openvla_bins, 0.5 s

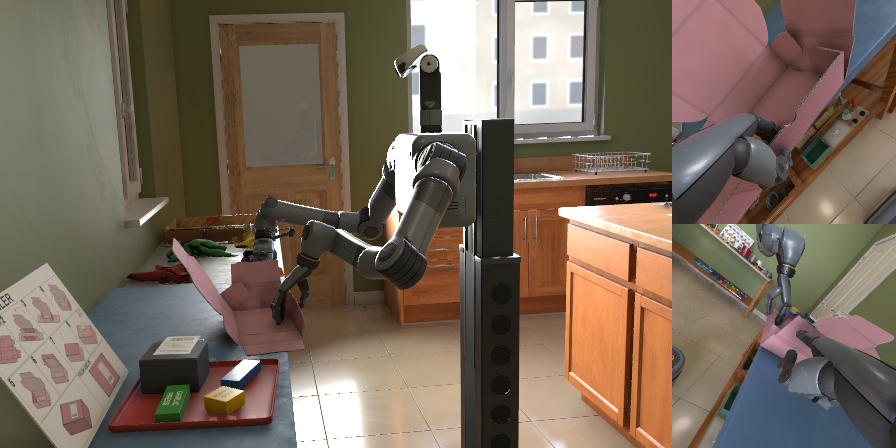R -216 173 2067, 3 100 -9, -2 -9 -100, 0, tips 36 81 87, 34 147 91, 6 41 65, -13 37 59. L -95 240 1769, 27 95 13, 96 -26 -11, 33, tips 27 -59 112, 29 -107 123, 6 -110 123, -18 -107 121. Base. Camera 1351, -4 -99 -16

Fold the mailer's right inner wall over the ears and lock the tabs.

128 128 128 128 128 128 0 128 128 128 127 122 134 128 128 128 128 128 128 128 128 128 128 128 128 94 127 131 133 128 128 128 128 128 128 128 128 128 128 128 128
